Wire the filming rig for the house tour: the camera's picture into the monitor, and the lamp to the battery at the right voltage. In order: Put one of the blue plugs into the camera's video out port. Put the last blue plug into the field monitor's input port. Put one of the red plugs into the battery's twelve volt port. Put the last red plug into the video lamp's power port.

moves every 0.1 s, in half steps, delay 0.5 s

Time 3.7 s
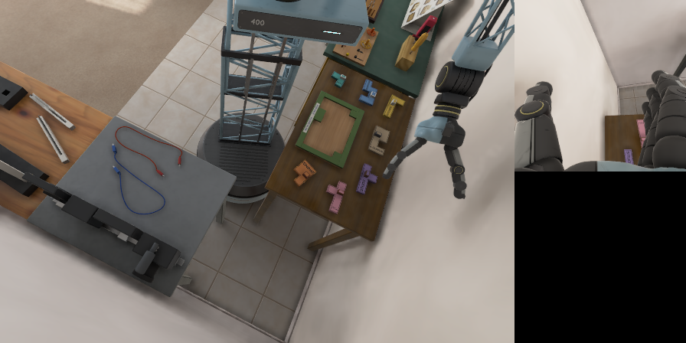C567 R642666317483554418417537541152t500408676i530590678m500590678r470590678e637523421

hold
B496500500
B484500500
B469500500
B454500500
R499496508 B444500500
B438500500
B438500500
B442500500
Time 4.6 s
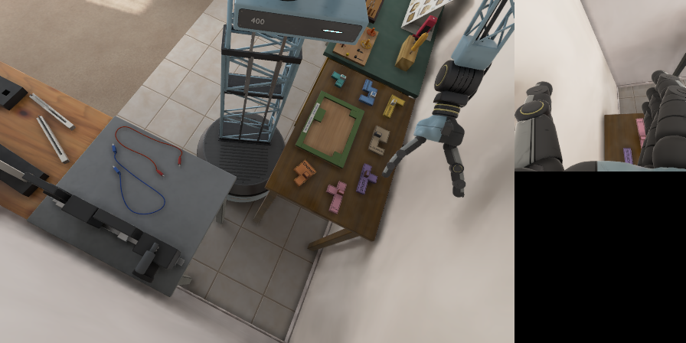C567 R642666320483555418417537542152t500408676i530590678m500590678r470590678e637523423

B451500500
B464500500
B480500501
hold
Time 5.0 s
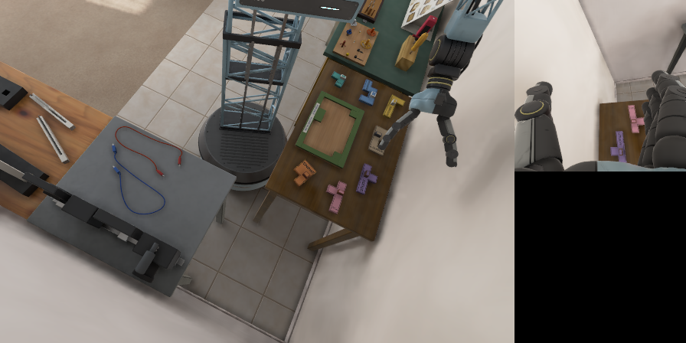C567 R643666340483555418417537541152t500408676i530590678m500590678r470590678e638523444

hold
hold
hold
hold
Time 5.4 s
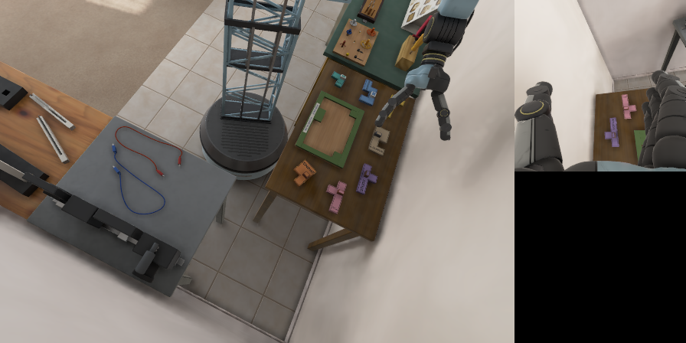C567 R643665362483554418417537541152t500408676i530590678m500590678r470590678e638523464

R498504500
R498514498e500514500
R498528500e500530500
R500542500e500542500
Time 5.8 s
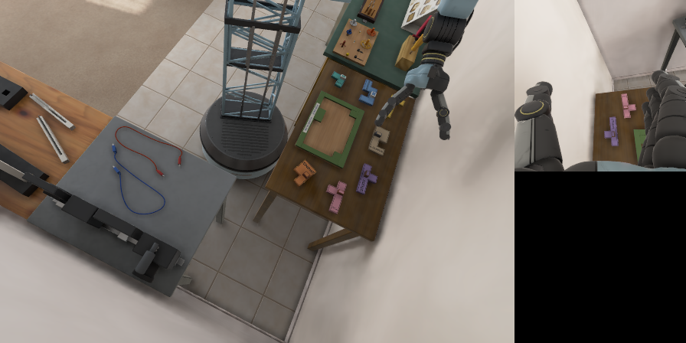C567 R643666362483554418417537541152t500408676i530590678m500590678r470590678e639523466

R500552500e504552498
R500556500e506556498
R500550500e504550500
R500542500e500542500
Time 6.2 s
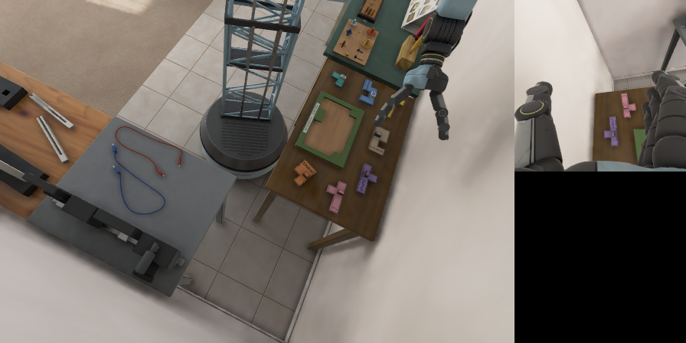C567 R643668362484555418417537541152t500408676i530590678m500590678r470590678e639524466

R498540500e498540500
R498542500e498542500
R498546500e500546500
R500544500e500544500
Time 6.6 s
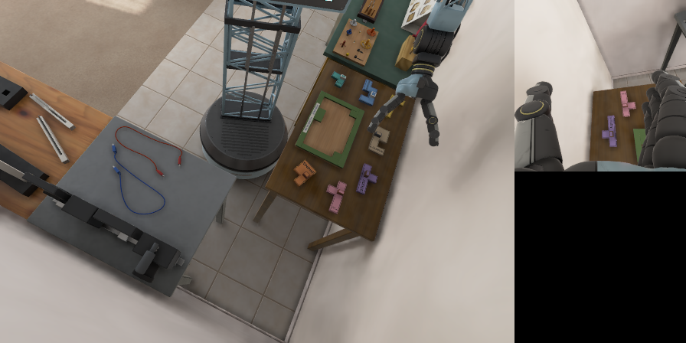C567 R643677362483554418417537541152t500408676i530590678m500590678r470590678e639534465

R500544500e500544500
R500542500e500544500
R498544502e500544500
R498538502e498540502
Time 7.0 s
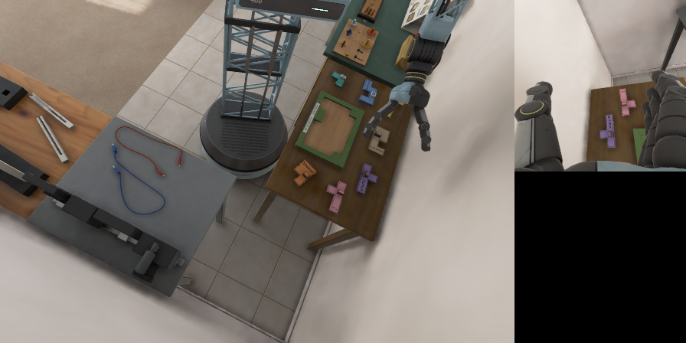C567 R643686362483555418417537541152t500408676i530590678m500590678r470590678e639543465

R498528500e492532501
R500514500e492516501
hold
hold
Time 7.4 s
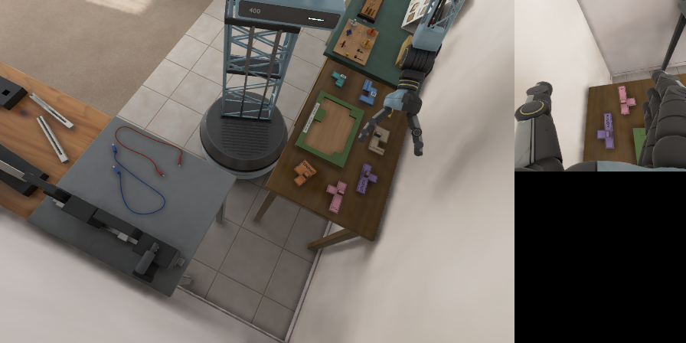C567 R643695362483554418417537541152t500408676i530590678m500590678r470590678e640552465

hold
hold
hold
Ri500501499r500501499
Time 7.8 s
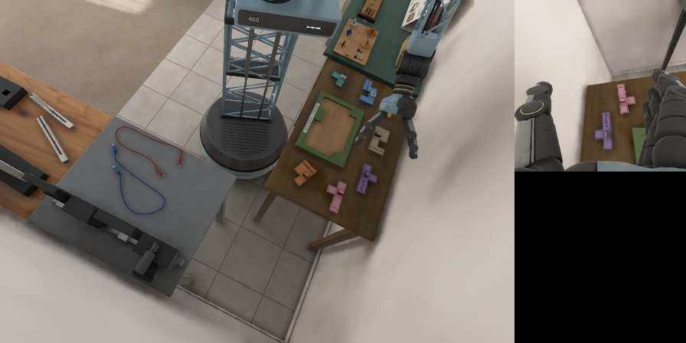C567 R643700362484554418417537541152t500408676i530590678m500590678r470590678e638558466

Ri500509496r500509496
Ri500517491r500517491
Ri500527485r500527485
Ri500520488r500520488
Ri500516489r500516489
Ri500510492r500510492
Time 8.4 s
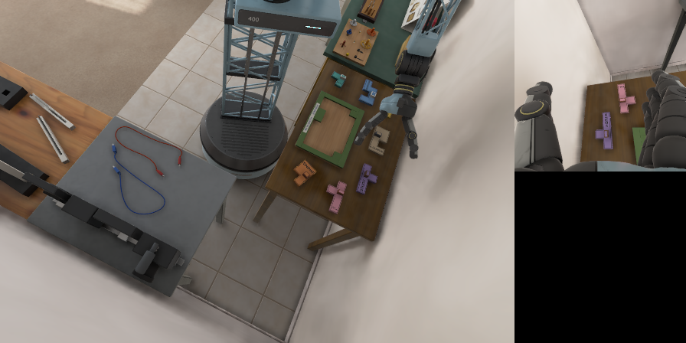C567 R643700362484554418417537541152t500408676i530590678m500590678r470590678e638558466

hold
hold
R496500500500502500500t500503500m500498500
R486502499500504502500t500506500m500494500
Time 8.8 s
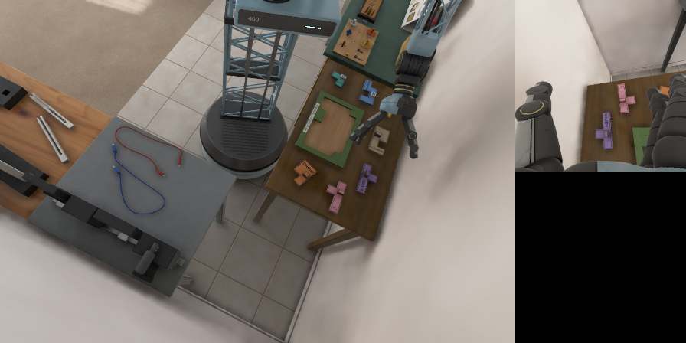C567 R643700362484555418417537541152t500407676i530615665m500590678r470615665e638558466

R462508495500512504500t500509500m500491500
R436516492502520506500t500510500m500490500
R413522488503526508500t500510499m500490499
R401524487503528508500t500509499m500490499
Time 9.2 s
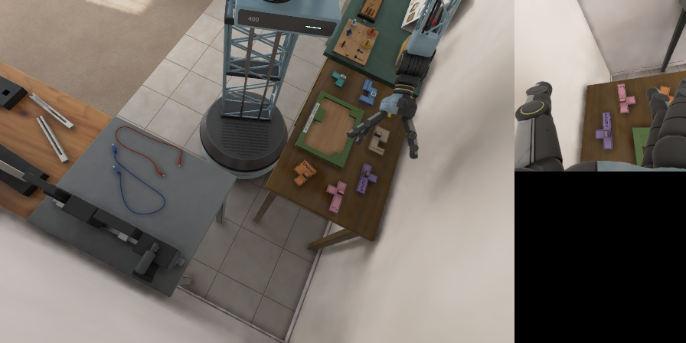C567 R643700362484555418417537541152t500407676i530623659m500590678r470623659e638558466

R393526489503528508500t500507500m500489500
R391526488503528508500t500506500m500489500
R391524488503526508500t500506500m500489500
R391524488503526508500t500507500m500489500
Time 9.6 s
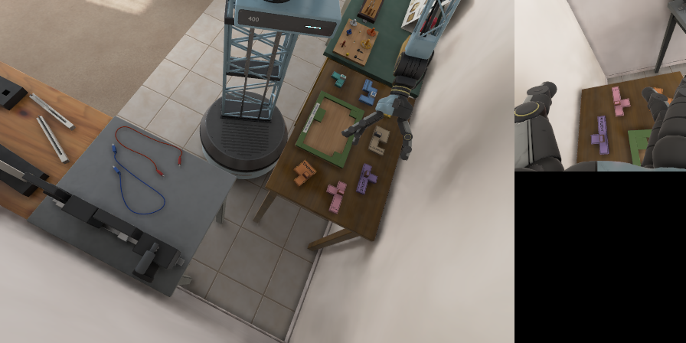C567 R637702361476554419419535547141t500416676i530623659m500581679r470623659e639559463

R391524488504524506500t500508500m500489500
R389526486504524506500t500508500m500488500e498526444
R389526486506524506500t500509500m500488500e496528444
R391524486506522506500t500509500m500488500e492528439
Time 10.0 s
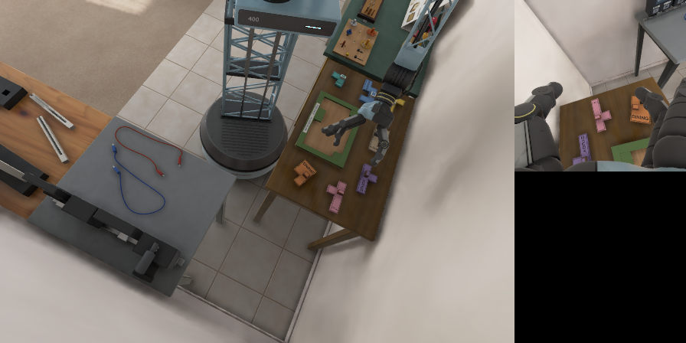C567 R616707359459554427428529563118t500426676i530623659m500567678r470623659e639563454

R391522486506522504500t500509499m500488500e486528437
R391524488504522504500t500509500m500488500e485530433
R389526488504522504500t500509500m500488500e481532429
R387524486506520506500t500509500m500488500e477534426
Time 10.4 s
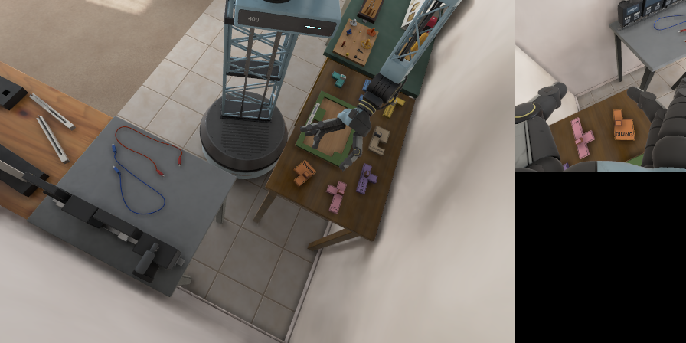C567 R593712357445553436438525574097t500433676i530623659m500554678r470623659e639567444

R387524486506520504500t500511500m500495500e473534426
R391524486506520504500t500512500m500495500e469534426
R391524488506520502500t500512500m500497500e463534423
R389526486506520504500t500512500m500497500
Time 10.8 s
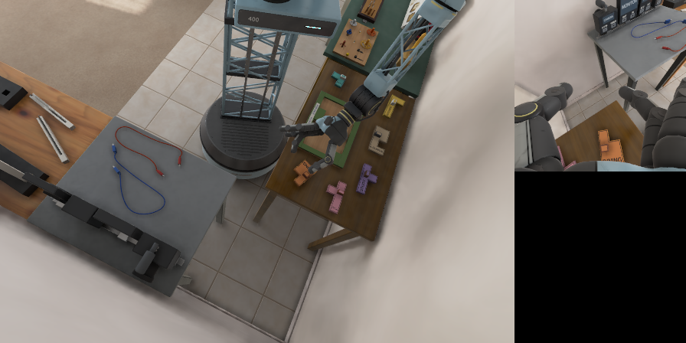C567 R571717354434553447450520584073t500443676i530623659m500540678r470623659e637573432

R389524486506520502500t500512500
R391524486506520502500t500503499m500495499
R391524486504520502500t500509497i500499501m500483495r500499501
R389526486506520504500t500503500i500502498m500501500r500502498
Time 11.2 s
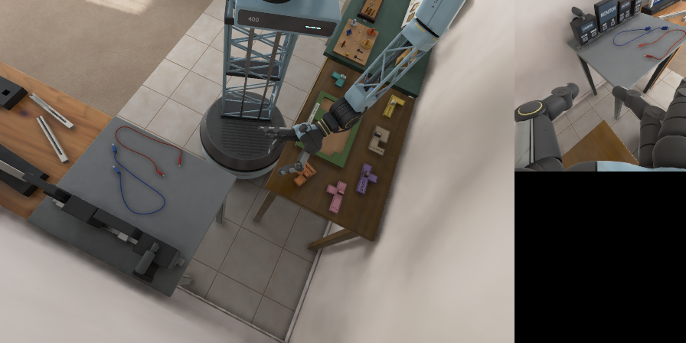C567 R548722352425552459461516591052t500454676i530623659m500530678r470623659e632580417

R391526486506520502500t500502500i500502498m500501500r500502498
R393524487506520502500t500502501m500509502
R391524488506520502500
R389526488506520502500i500503497m500503501r500503497
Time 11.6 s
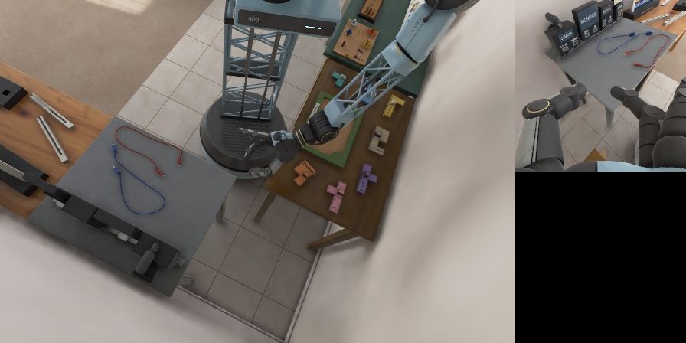C567 R526727350419552472474511596037t500466676i530623659m500527678r470623659e623587401

R389526486506520500500
R391526486506520500500
R393526487506520500500
R393526487506520502500
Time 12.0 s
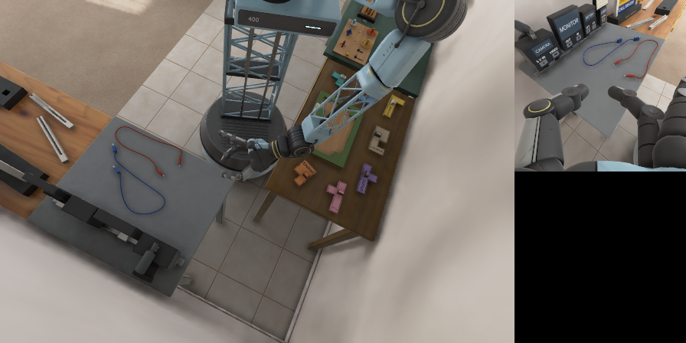C567 R504732347415551486488507599031t500469675i530623659m500524677r470623659e608594385

R391526486506520500500
R389528488506522500500
R387528486506522500500
R389530486508522501500
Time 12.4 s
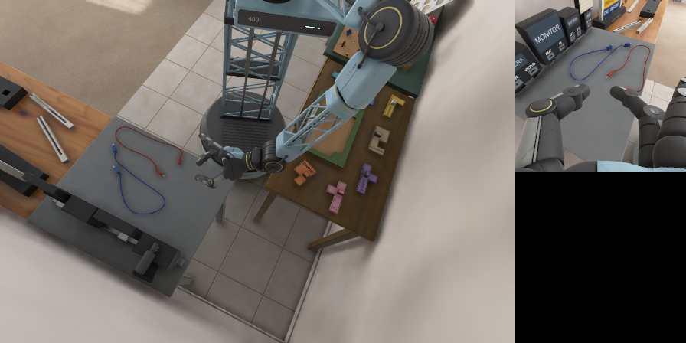C567 R482737345413550501502502600032t500471676i530622659m500527678r470622659e588600371

R389530486508524501500
R389532486508526499500
R389532486506526498500
R391530486506526498500
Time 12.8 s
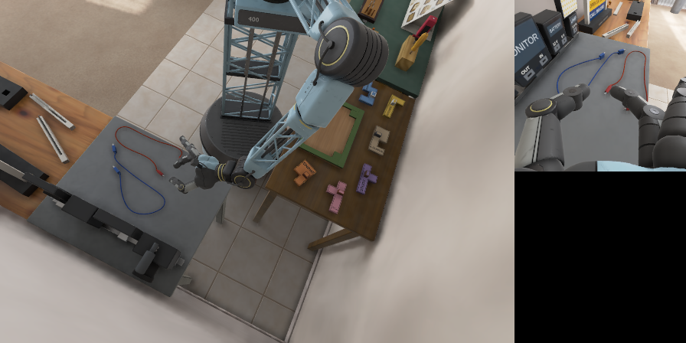C567 R463742343414549514515498599032t500471676i530622659m500527678r470622659e564606362

R403530487508526499500
R417526488506522498500
R448518494504514498500
R474506498502506500500
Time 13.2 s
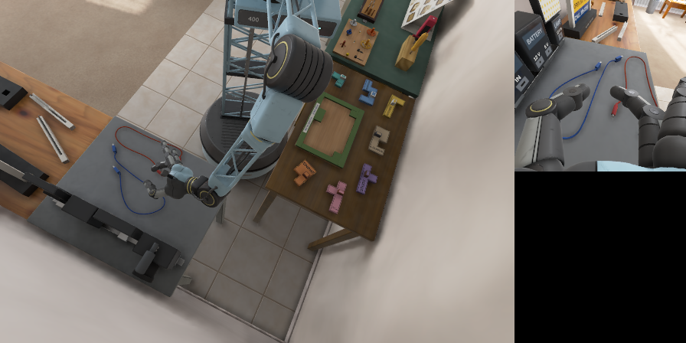C567 R441748340417547531532493595032t500471676i530622659m500527678r470622659e537617358

hold
hold
hold
R496504504
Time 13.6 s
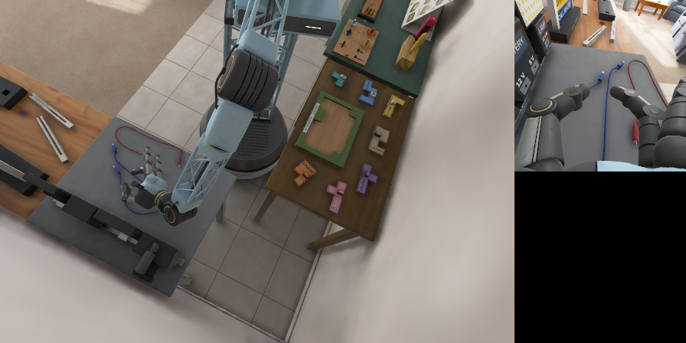C567 R420754338426546549549487586032t500471676i530622659m500527678r470622659e513632359

R489510511500502502500
R470524532502504504500
R455538547506504506500
R454550551506504506500
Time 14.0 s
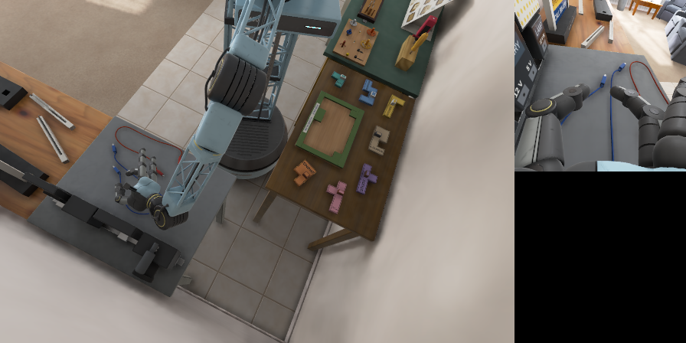C567 R415756338428545553553485583032t500471676i530622659m500527678r470622659e509636360

R467552536
R483538521
R491520509
R498506502
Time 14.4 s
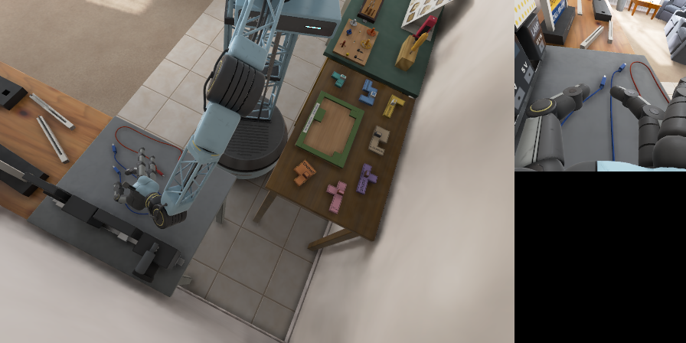C567 R413758340428544554554486583032t500471676i530622659m500527678r470622659e508638361

R500502500500500500500
hold
hold
hold
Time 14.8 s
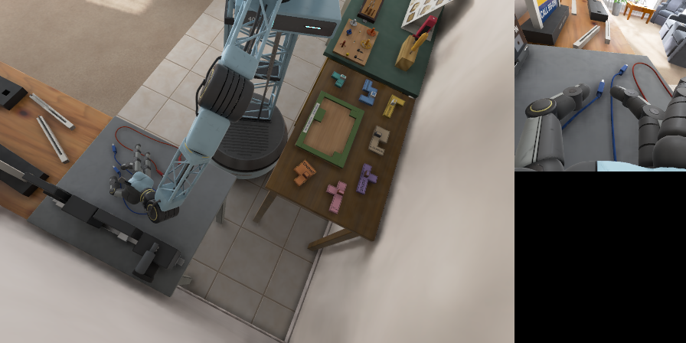C567 R406767348428540557556485581032t500471676i530622659m500527678r470622659e503649363

R500502500
R500504502
R498508506
R495508508
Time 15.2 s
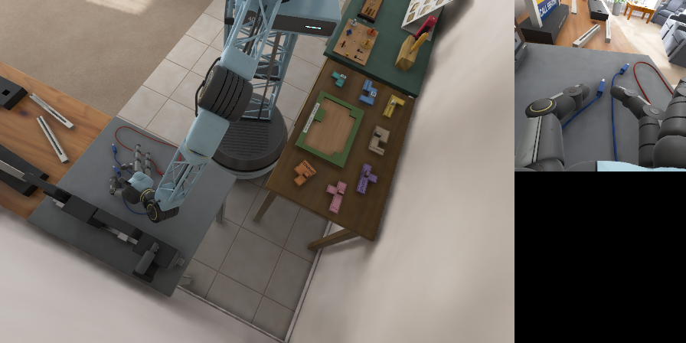C567 R405768348428540557556485581032t500471676i530622659m500527678r470622659e503650363

R495508508
R496508506
R496508506
R496508506
R496508506
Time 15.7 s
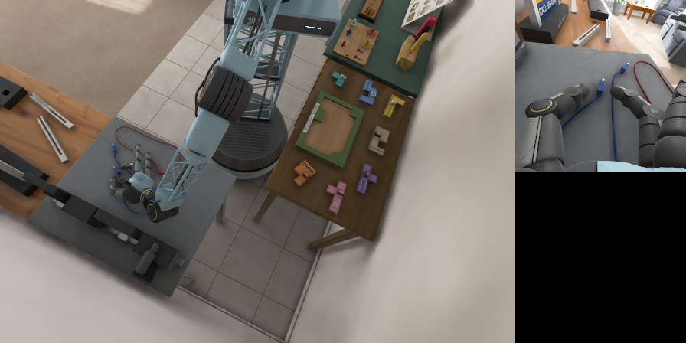C567 R405769349428540557556485581032t500471676i530622659m500527678r470622659e503650364

R496510506
R496510506
R496510506
R496508506
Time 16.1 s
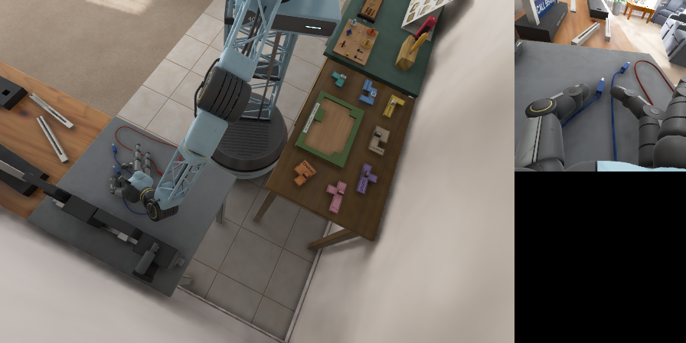C567 R404771350428540557556485581032t500471676i530622659m500527678r470622659e502652364

R500500500
hold
hold
hold
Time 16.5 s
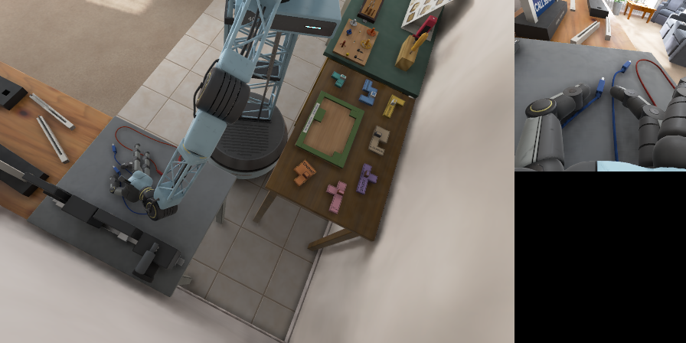C567 R403773351428540557556486581032t500471676i530622659m500527678r470622659e501653365

hold
hold
Ri500502498r500502498
Rt500504500m500496500
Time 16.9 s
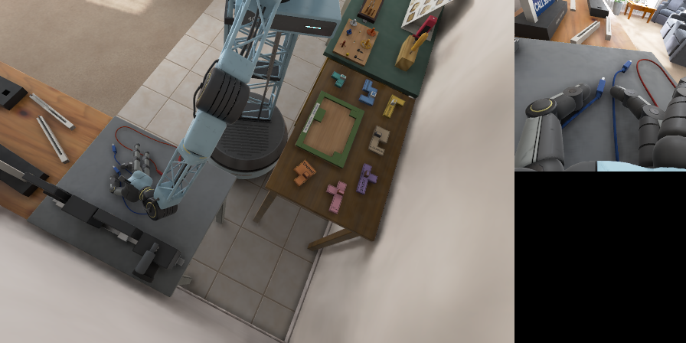C567 R403773351428540557556486581032t500472675i530622659m500527678r470622659e501654365

hold
Rt500504500i500503497m500495500r500503497
Rt500504500m500495500
Rt500504500m500495500
Rt500504500m500495500
Rt500504500m500495500
Rt500504500m500495500
Rt500504500m500495500
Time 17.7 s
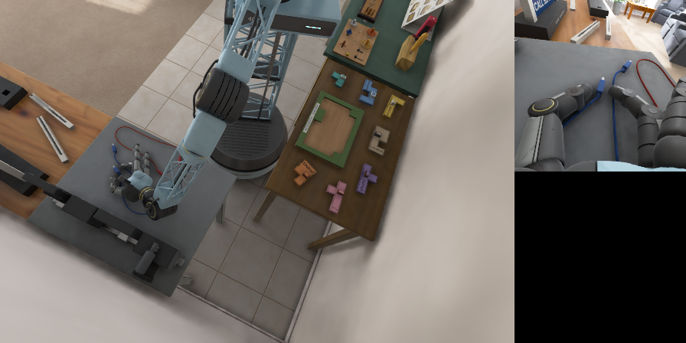C567 R403773351428540557556486581025t500475675i530621660m500523678r470621660e501654365

Rt500504500m500495500
Rt500499500m500499500
Rt500508497i500502498m500487494r500502498
Rt500518492i500499501m500472486r500499501
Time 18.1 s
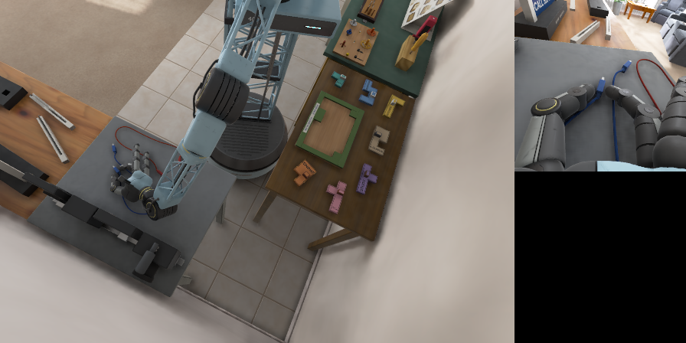C567 R403773351428540557556485581015t500479675i530621661m500517678r470621660e501654365

Rt500526487i500496504m500461477r500495504
Rt500525488i500493505m500463478r500493506
Ri500492506r500492506
Ri500492505r500492506
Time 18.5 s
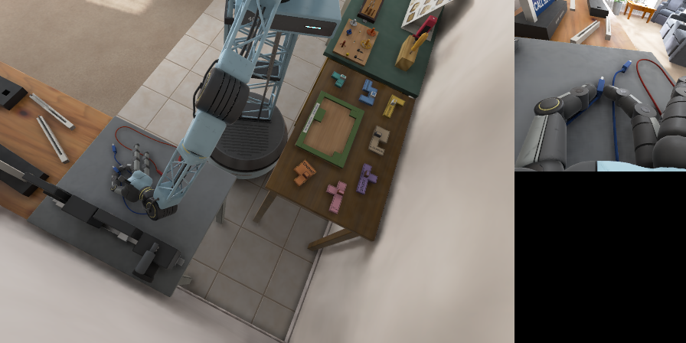C567 R403773351428540557556485581009t500482676i530621661m500514679r470621660e501654365

R500500500i500492505
Ri500493505r500495503
Ri500492505
R500498500i500495503
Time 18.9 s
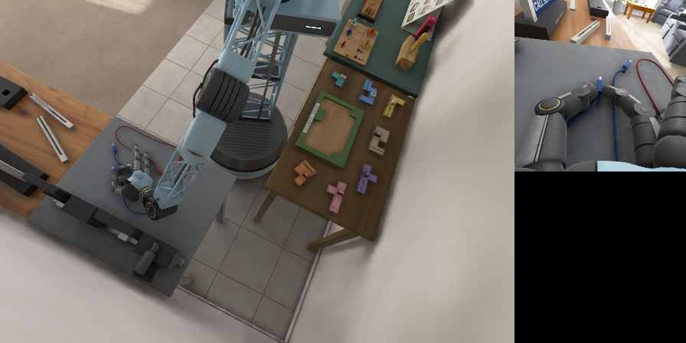C567 R403773351428540557556485581004t500484674i530616665m500512677r470617663e501654365

R500492500i500500499
R500478500i500500499
R500454500i500498501
R500440500i500494503
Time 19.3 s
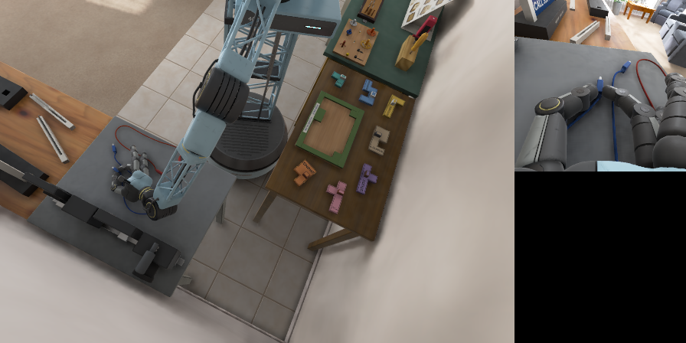C567 R403773351429541557556485581004t500484674i530607671m500512677r470611668e501653365

R500452502
R500474500
Ri500497501
hold
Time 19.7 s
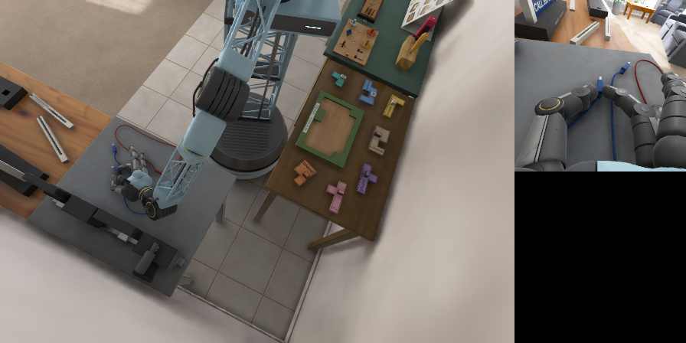C567 R403771351429541557556485581004t500484674i530603673m500512677r470603673e501651364

hold
Ri500498500r500506496
Ri500491503
Ri500484506r500499501
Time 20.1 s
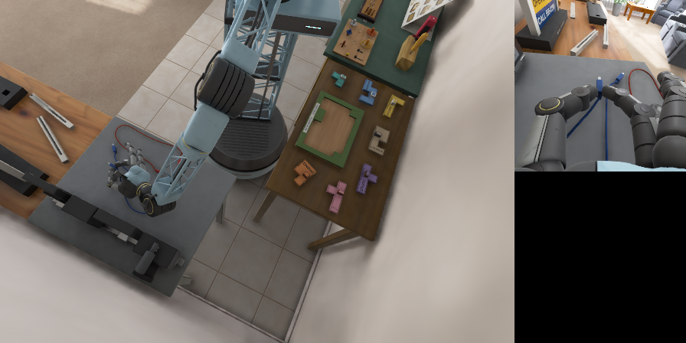C567 R403762352428541557556486582004t500484674i530597675m500512677r470602674e503642362

Ri500484505r500485508
Ri500483505r500484508
Ri500483504r500484507
Ri500483503r500484506
Ri500483502r500483506
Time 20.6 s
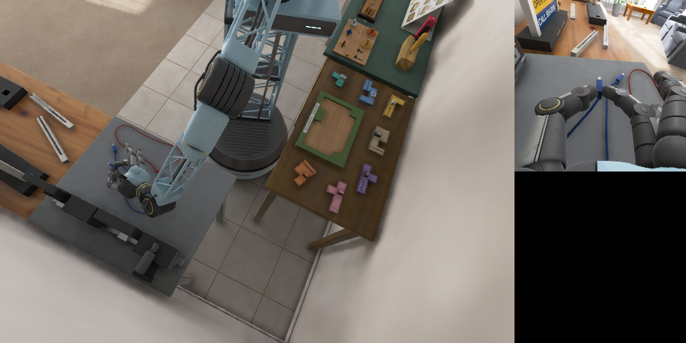C567 R403762351428540557556485581004t500484674i530590678m500512677r470603674e503642362

Ri500483502r500483505
Ri500483501r500483504
hold
hold
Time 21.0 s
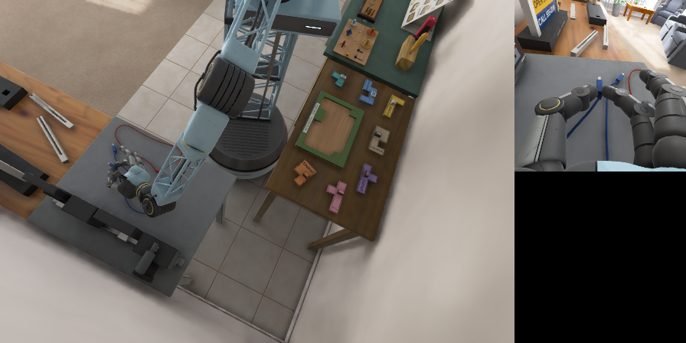C567 R403762351428540557556485581004t500484674i530572683m500512677r470587681e503642362

Ri500498498r500507498
Ri500483498r500498500
Rr500483502
Ri500484498r500483502
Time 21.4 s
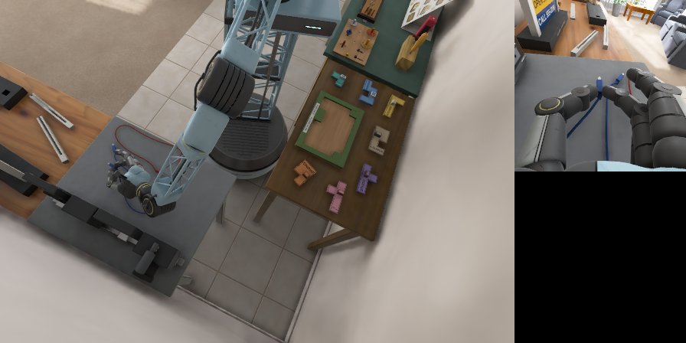C567 R403762351428540557556485581004t500484674i530549686m500512677r470565688e503642362

Ri500484497r500483501
Ri500484496r500484500
Ri500484495r500485500
Ri500489496r500487499
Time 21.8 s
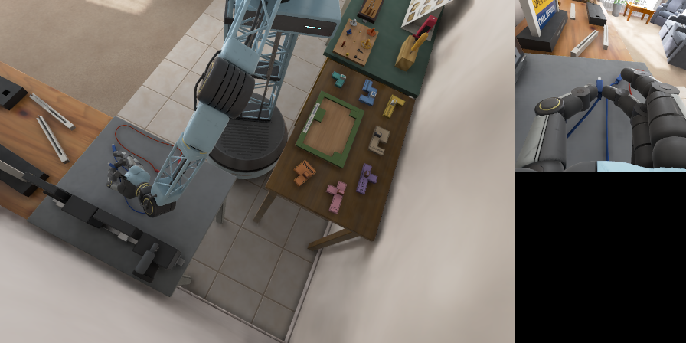C567 R403762351428540557556485581004t500484674i530542685m500512677r470566688e503642362

hold
hold
R500498500
R502496500498498498500
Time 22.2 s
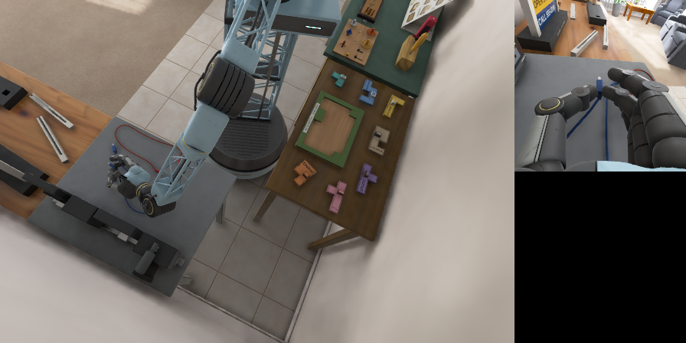C567 R403762351428540557556485581004t500484674i530520682m500512677r470544690e503642362

R506492496493496489500
R513488493485494483500
R519482489480492477500
R525484488476490474500
R527482486472488472500
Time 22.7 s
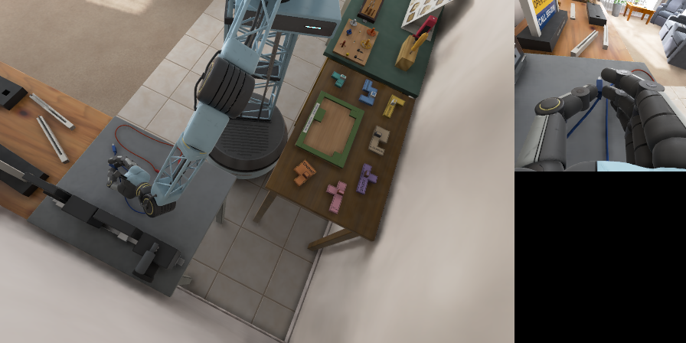C567 R403762351428540557556485581004t500484675i530510678m500512677r470531689e503642362

R527482486472490472500
R529484486472490474500
R529486486470490476500
R533488486468490476500
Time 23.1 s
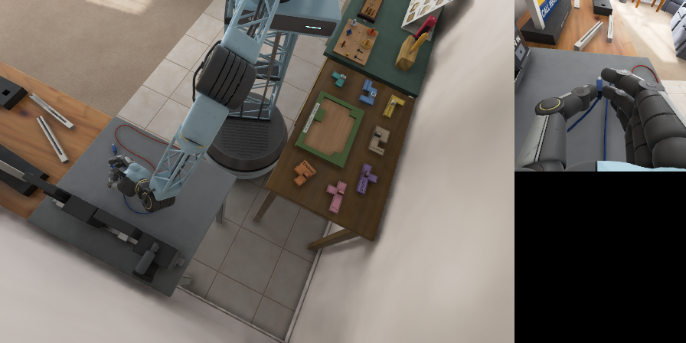C567 R405760350431552550551487585004t500484675i530510678m500512677r470531689e503630362

R535486484468490476500
R535490482469488478500
R535492482467488480500
R537492483467488482500
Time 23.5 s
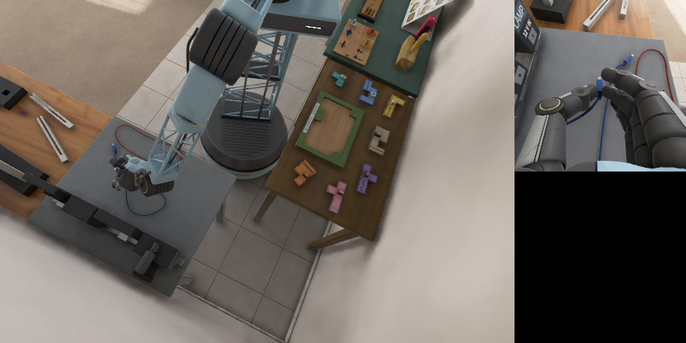C567 R411757346438571533543496590004t500484675i530510678m500512677r470531689e501610364

R541492483467490484500
R543496481467488484500
R544496477465488486500
R544496477465488488500e576528475
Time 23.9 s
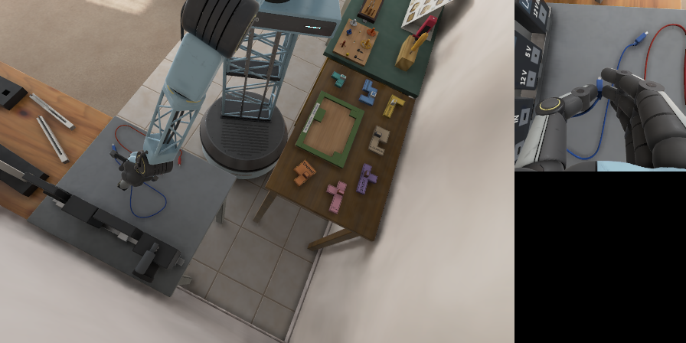C567 R418755342449585511536510593004t500484675i530510678m500512677r470531689e499595368

R544498475465488490500e568536477
R542498473464486492500e549538481
R544500473463484491500
R544502473462484493500
